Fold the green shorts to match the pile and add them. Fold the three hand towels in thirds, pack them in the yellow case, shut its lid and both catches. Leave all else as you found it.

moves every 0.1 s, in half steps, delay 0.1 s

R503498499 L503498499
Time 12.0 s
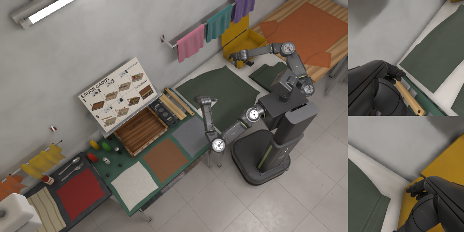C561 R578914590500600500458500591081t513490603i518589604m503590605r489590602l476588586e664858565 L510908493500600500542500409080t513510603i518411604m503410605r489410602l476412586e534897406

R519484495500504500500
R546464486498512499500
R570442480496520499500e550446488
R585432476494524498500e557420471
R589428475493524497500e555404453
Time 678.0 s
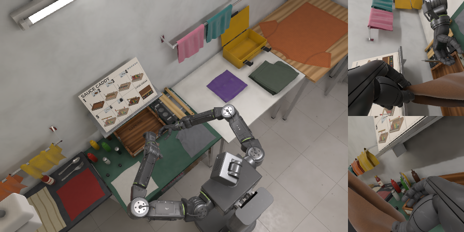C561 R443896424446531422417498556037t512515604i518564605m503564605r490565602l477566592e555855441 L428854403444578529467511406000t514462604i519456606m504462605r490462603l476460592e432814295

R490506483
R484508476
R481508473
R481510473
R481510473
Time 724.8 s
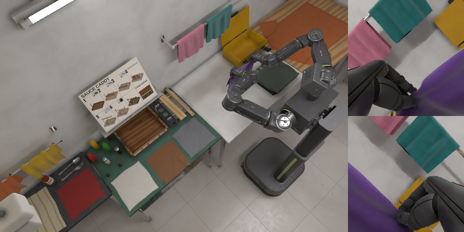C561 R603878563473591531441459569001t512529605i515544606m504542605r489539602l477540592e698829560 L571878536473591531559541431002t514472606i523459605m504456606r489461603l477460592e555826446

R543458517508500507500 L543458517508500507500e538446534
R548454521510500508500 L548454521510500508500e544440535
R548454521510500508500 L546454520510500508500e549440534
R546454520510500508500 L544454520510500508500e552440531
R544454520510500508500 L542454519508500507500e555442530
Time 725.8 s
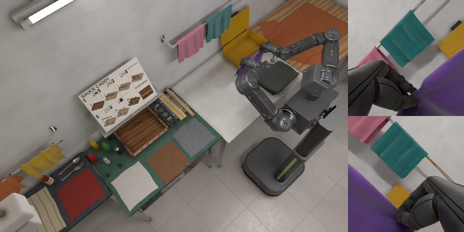C561 R621861572464583542446444563001t512529605i515544606m504542605r489539602l477540592e723828557 L589861545464583542554556437002t514472606i523459605m504456606r489461603l477460592e577802458

R556484537505500504500 L557486535505500504500e551496546
R560488539505500504500t503523491 L560490539505502504500e557496546
R560490539505500504500 L560488539505502504500e558498544
R557490535505500504500 L557488535505500504500e546510542
R540492524 L540492524506500502500
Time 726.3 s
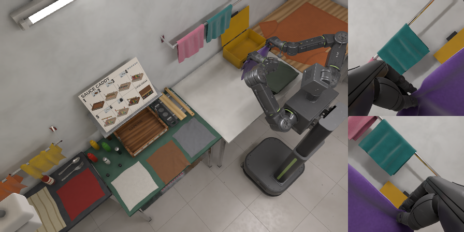C561 R633858581461580545448440561001t512529605i515544606m504542606r489539602l477540592e738834553 L601858554461581545552559438002t514472606i523459605m504456606r489461603l477460592e588801467

L520496510504500501500
hold
R499498497
hold
hold
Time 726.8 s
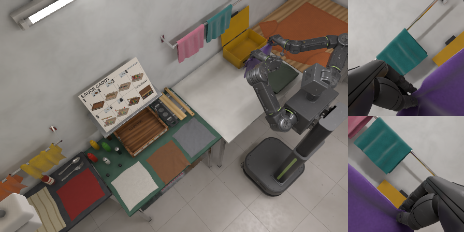C561 R635858583461580545448440561001t512530605i515544606m504542606r489539602l477540592e741836551 L603858556461580546552560439002t514472606i523459605m504456606r489461603l477460592e589802469

hold
L501498498
hold
hold
hold
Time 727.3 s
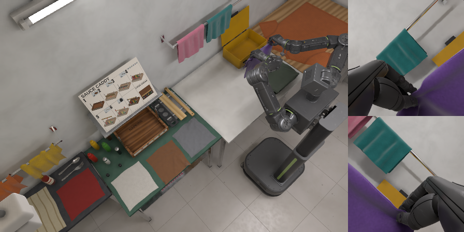C561 R635858583461580546448440561001t512530605i515544606m504542606r489539602l477540592e741836551 L604858556461580546552560439002t514472606i523459605m504456606r489461603l477460592e589802469

B502498500
B509492500
B519485500
B528477500
B535471500
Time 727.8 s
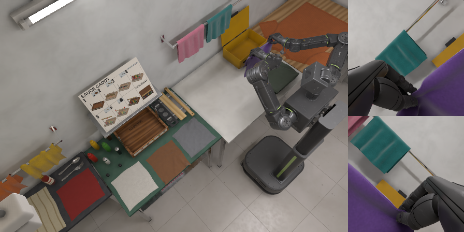C561 R635857591461580546448440561001t512530605i515544606m504542606r489539602l477540592e741836560 L603857564461580546552561440002t514472606i523459605m504456606r489461603l477460592e589803478

B542465499
B548461499
B551458499
B552457500
B552457500
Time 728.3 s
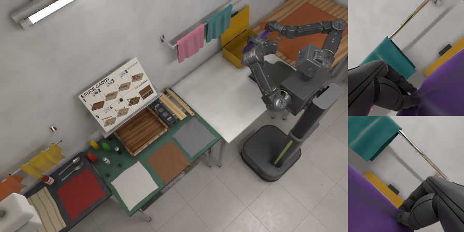C561 R635858624461580546448440561001t512530605i515544606m504542606r489539602l477540592e741836592 L603858597461580546552560439002t514472606i523459605m504456606r489461603l477460592e589803510

B550459500
B546462499
B540466499
B533472500
B525479500
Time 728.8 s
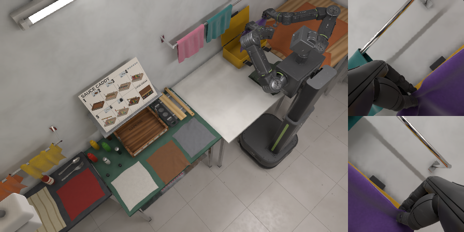C561 R635858654461580545448440561001t512530605i515544606m504542606r489539602l477540592e740836621 L603858627461580546551560439002t514472606i523459605m504456606r489461603l477460592e589802540

B516487500
hold
hold
hold
hold
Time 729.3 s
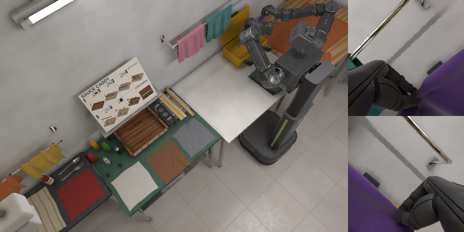C561 R635857658461580546448440561001t512530605i515544606m504542606r489539602l477540592e740836627 L603857631461580546552561439002t514472606i523459605m504456606r489461603l477460592e588802545

hold
hold
hold
hold
hold
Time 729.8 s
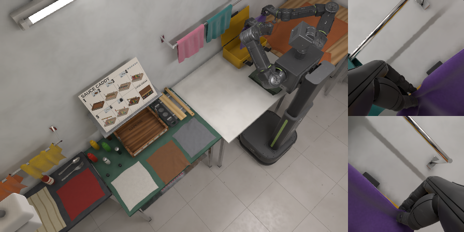C561 R635858659461580546448440561001t512529605i515544606m504542606r489539602l477540592e740836627 L603858632461580546552560439002t514472606i523459605m504456606r489461603l477460592e589802545

R500498496 L500498496
hold
hold
hold
hold
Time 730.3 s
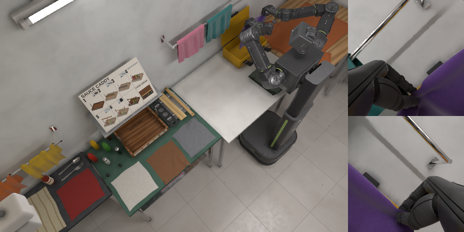C561 R635858659461580546448440561001t512529605i515544606m504542606r489539602l477540592e740836627 L603858632461580546552560439002t514472606i523459605m504456606r489461603l477460592e589803545

hold
hold
hold
hold
hold
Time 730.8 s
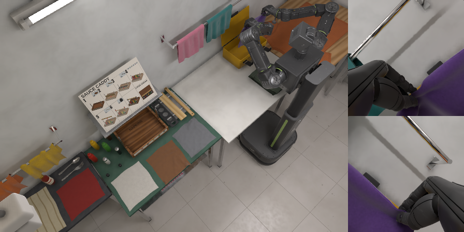C561 R635858659461580546448440561001t512530605i515544606m504542606r489539602l477540592e740836627 L603858632461580546552560439002t514472606i523459605m504456606r489461603l477460592e589803545

hold
hold
hold
hold
hold
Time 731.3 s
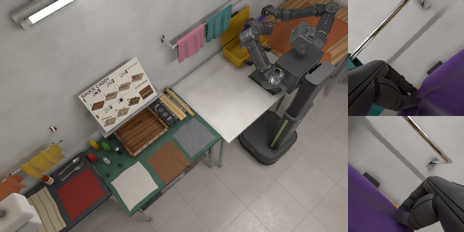C561 R635858659461580546448440561001t512530605i515544606m504542606r489539602l477540592e740836627 L603858632461580546552560439002t514472606i523459605m504456606r489461603l477460592e589803545

hold
hold
hold
hold
hold
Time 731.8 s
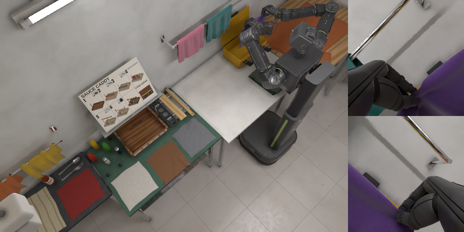C561 R635858659461580546448440561001t512529605i515544606m504542606r489539602l477540592e740836627 L603858632461580546552560439002t514472606i523459605m504456606r489461603l477460592e589803545

hold
hold
hold
hold
hold
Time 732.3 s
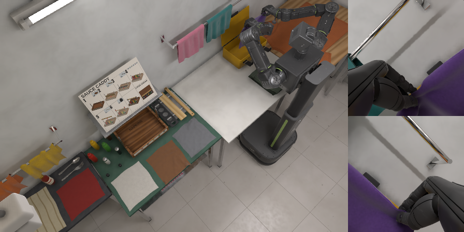C561 R635858659461580546448440561001t512529605i515544606m504542606r489539602l477540592e740836627 L603858632461580546552560439002t514472606i523459605m504456606r489461603l477460592e589803545

hold
hold
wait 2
R499498497 L499500497
R489504506499500497500 L489504506499500497500
R480510518495500496500 L478512517495500496500
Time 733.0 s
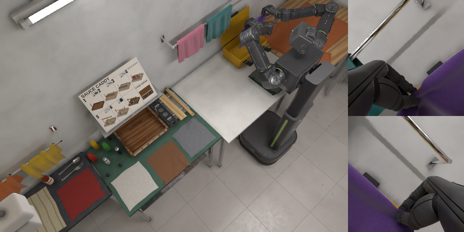C561 R635858659461580546448440561001t512529605i515544606m504542606r489539602l477540592e740836627 L603858632461580546552560439002t514472606i523459605m504456606r489461603l477460592e589803545

R470516527494500493500 L469516524494500493500
R467518530492500493500 L465520529492500493500
R467518530492500493500 L465518529492500493500
R469518529494500493500 L467518528492500493500e493522512
R469518529494500493500 L468518526494500493500e496520511
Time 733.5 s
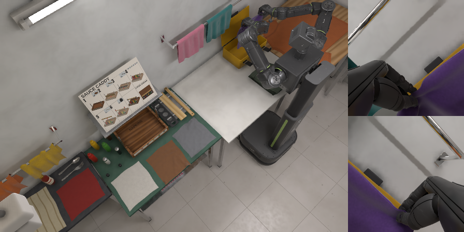C561 R629861664464584542446445564001t512529605i515544606m504542606r489539602l477540592e734834629 L597861637464583542554555437002t514472606i523459605m504456606r489461603l477460592e586807547

R469520529494500493500 L470520527494500493500
R473528524490500492500 L473530524490500492500
R477538519487500490500i501486494e463492511 L477540519489500489500
R483546517485500488500e464492509 L481548516485500488500e484546517
R485550516485500488500e464494509 L485550516485500488500e480556518
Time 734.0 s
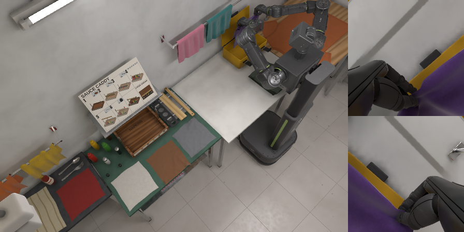C561 R624867670469588536443452567001t513529605i517543606m504542606r489539602l477540592e726832632 L592867643469588536557547433002t514472606i523459605m504456606r489461603l477460592e584811549

R485550516485500488500t502524490i494489495m500491496 L485550516485500488500
R484550513485500488500 L484550513485500488500
R489544511487500489500 L488544508487502489500
R494538504489500489500i498487494 L492538503491502490500
R497532501490500492500 L496532500492500493500
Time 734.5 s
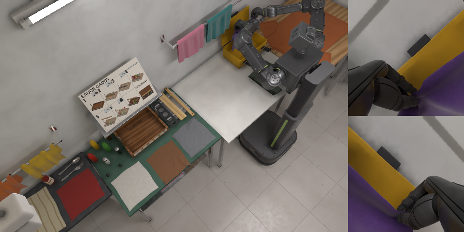C561 R620879674478594526439466572000t510530605i517542605m503542606r489539602l477540592e718832634 L589879647478594525561534428002t514472606i523459605m504456606r489461603l477460592e581822553

R499530497492500493500 L498532499492500493500
R499530497492500493500t504525490 L498530499490500492500
R498530499492500493500i495490495 L499530497490500492500
R498530499490500492500 L498530499490500492500e496534509
R498528499492500493500m501491496 L499528497492500493500e493538508
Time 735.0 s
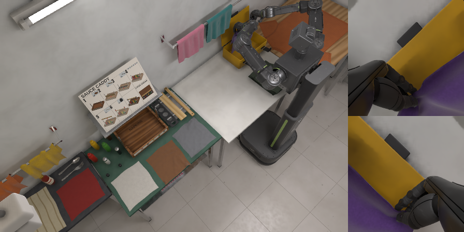C561 R620886674483597519437475574000t511530605i522540605m503542606r489539602l477540592e715833635 L588886647484597519563525426002t514472606i522459605m504456606r489461603l477460592e581827554

R499520497 L499520497
R499510497497500497500
Rt504525490i494489495
Rm503491496
hold
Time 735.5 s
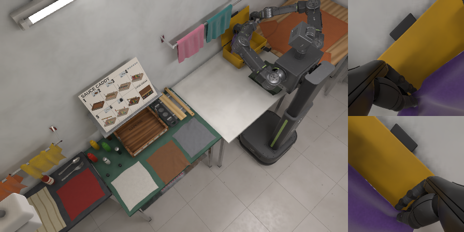C561 R620890674486598516436479574000t510531605i519542605m501542606r489539602l477540592e713833635 L588890647486598516564521426002t514472606i522459605m504457606r489461603l477460592e580831555

Ri499486494
hold
hold
Ri499486494
hold
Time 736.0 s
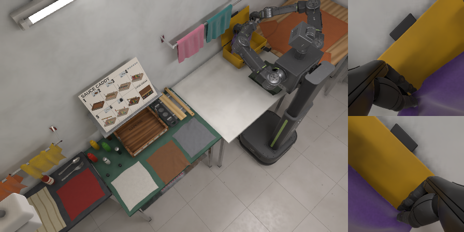C561 R620890674487598516436479574000t511531605i517542606m505543607r489539602l477540592e713833635 L588890647486598516564521426002t514472606i522459605m504457606r489461603l477460592e580831555

hold
hold
Rm499489494
hold
hold
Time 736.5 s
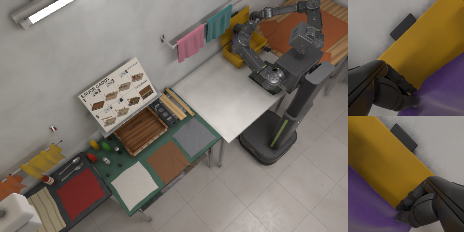C561 R620890675487598516436479574000t513530605i520541605m506543607r489539602l477540592e713833635 L588890647486598516564521426002t514472606i522459605m504457606r489461603l477460592e580831555

hold
hold
hold
hold
hold
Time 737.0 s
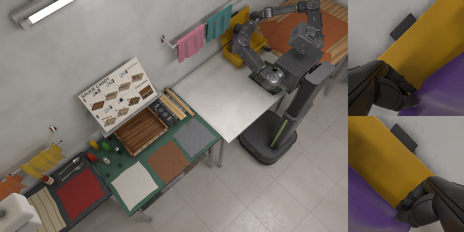C561 R620890674487598516436479574000t513530605i520541605m507543607r489539602l477540592e713833635 L588890647486598516564521426002t514472606i522459605m504457606r489461603l477460592e580831555

hold
hold
hold
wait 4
R497508497 L495508496
R493516497 L493518497
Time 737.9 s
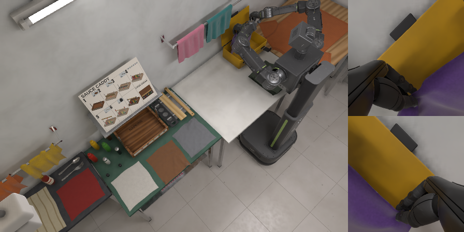C561 R620890674486598516436479574000t513530605i520541605m507543607r489539602l477540592e713833635 L588890647486598516564521426002t514472606i522459605m504457606r489461603l477460592e580831555

R491526496e481506503 L490526498
R491528496 L491528496
R499526491 L497526490
R506522485 L507524483
R514522480 L513524479
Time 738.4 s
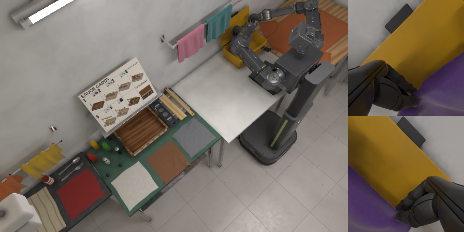C561 R619895674487598516436479574000t513530605i520541605m507543607r489539602l477540592e711835636 L587895647486598516564521426002t514472606i522459605m504457606r489461603l477460592e579834555

R518522477 L516522476
R518524475 L518524475498500499500
R519524473 L519524473e500502500
R520526471499500497500 L520526471
R522526472 L523524470499500497500
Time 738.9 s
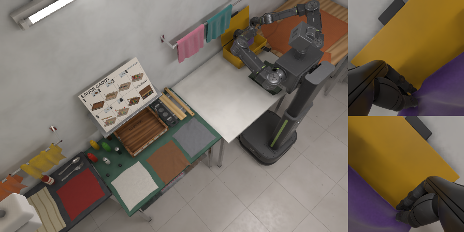C561 R623901669487598516437479574000t513530605i520541605m507543607r489539602l477540592e715838636 L591901642487598516564521426002t514472606i522459605m504457606r489461603l477460592e578835554

R523524470 L523524470
R523524470496500499500 L523524470497500497500
R522524472 L520526471
R522526472 L522526472
R522526472499500497500 L520526471496500499500
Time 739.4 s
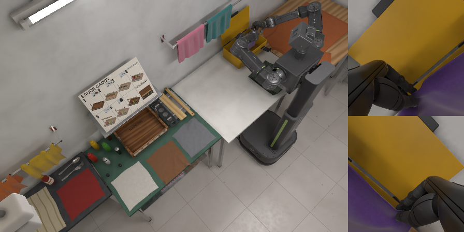C561 R627906664488598514436481575000t513530605i520541605m507543607r489539602l477540592e719841635 L596906637488598515564519426002t514473606i522459605m504457606r489461603l477460592e577837554

R523526470e512506498 L523526470
R520524471499500497500 L520524471
R519520473 L519522473
R518520475496500499500 L517520474499500497500e503506503
R518520477 L518520475
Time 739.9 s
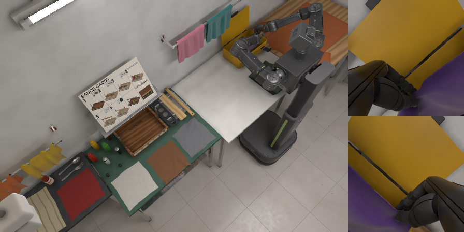C561 R631911659489598514436482575000t513530605i520541605m507543607r489539602l477540592e721842635 L599911632488598513564518425002t514473606i522459605m504457606r489461603l477460592e577838554

R518520477 L518520475
R518522475499500497500 L518522475498500499500
R518522475 L518522475496500499500
R518522475499500497500 L518522475
R518520477 L518520475
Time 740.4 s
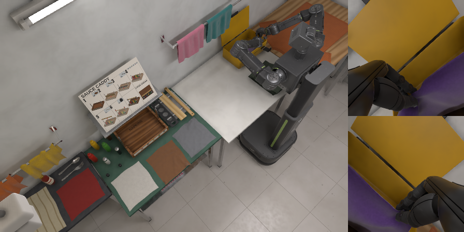C561 R636916654490599512436484575000t513530605i520541605m507543607r489539602l477540592e724845634 L604916627490599512564516425002t514473606i522459605m504457606r489461603l477460592e578840555

R518520475498498499500 L518520477499500497500
R518520475498498499500 L518520477
R518520477 L516520476
R512514481499500497500 L512514481
R506506490
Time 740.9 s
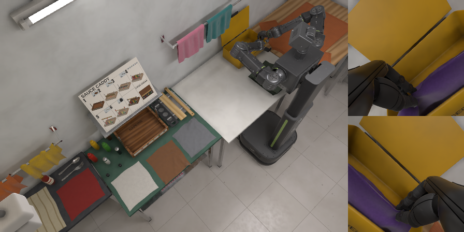C561 R639921650490599511435485575000t513530605i520541605m507543607r489539602l477540592e727848634 L607921623491599511565514425002t514473606i522460605m504457606r489461603l477460592e578843555

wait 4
L499498497
R499500497 L497498497
hold
L497500497
hold
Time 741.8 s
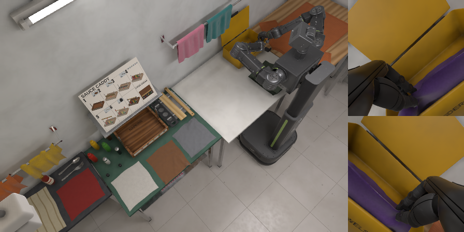C561 R639921650491599511436486575000t513530605i520541605m507543607r489539602l477540592e726848634 L607921622491599511565514425002t514473606i522460605m504457606r489461603l477460592e578843555

hold
hold
R491502507 L491502507498500499500e502496501
R483504517498500499500 L483504517
R475506525 L474506526
R474508528 L474508528499500497500
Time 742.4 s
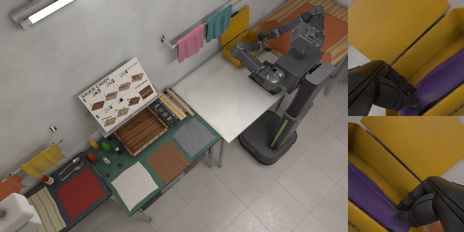C561 R638922652491599510436487575000t513530605i520541605m507543607r489539602l477540592e724847634 L606922624491599510565514425002t514473606i522460605m504457606r489461603l477460592e578844555

R474510526499500497500 L474510526
R478514523 L478512523499500497500e496524499
R479514522499500497500 L479514522e498534499
R480516522498500499500 L479516522498500499500e497534497
R480516522498500499500 L479518522
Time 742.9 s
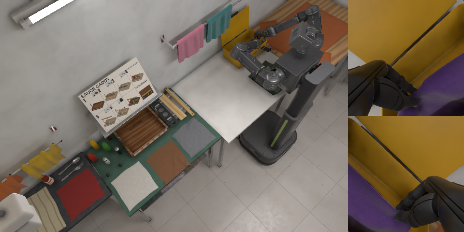C561 R633925657493599509435489576000t513530605i520541605m507543607r489539602l477540592e718848636 L601925630493599509565511425002t514473606i522460605m504457606r489461603l477460592e578849555

R480516522 L479518522499500497500
R479516520498500499500 L480516522
R481516520 L479516520e503528499
R479514522499500497500 L479516520498502499500e504532500
R480516522 L479516520e506534500
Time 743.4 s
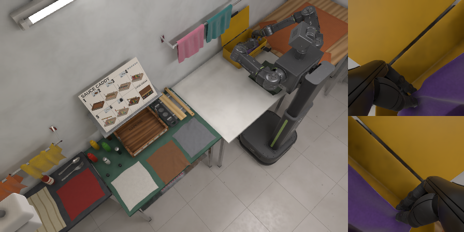C561 R629929662493600507435490576000t513530605i520541605m507543607r489539602l477540592e712850637 L597929635494600508565510425002t514473606i522460605m504457606r489461603l477460592e578854556

R481518520499500497500 L481518520e510534502
R484522517 L482522519499500497500e509538499
R485522516498500499500 L484522517e511538500
R483522515 L483524515499500497500e513538501
R483522515499500497500 L486522514e514536501
